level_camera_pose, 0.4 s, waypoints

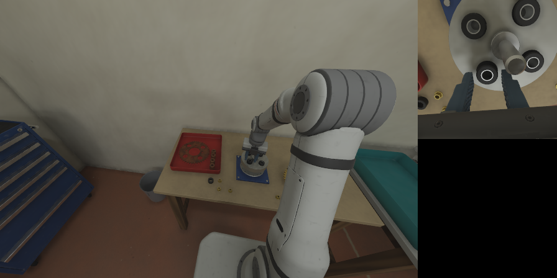R 221 572 478, 0 100 1, 95 0 -31, 36. Base. Head 10 42. Camera 703, 0 67 74, 100 0 0
R555643369500600501595500469036 B500500500 E500500

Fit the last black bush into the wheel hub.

R555642369500600501595500469011 E499500
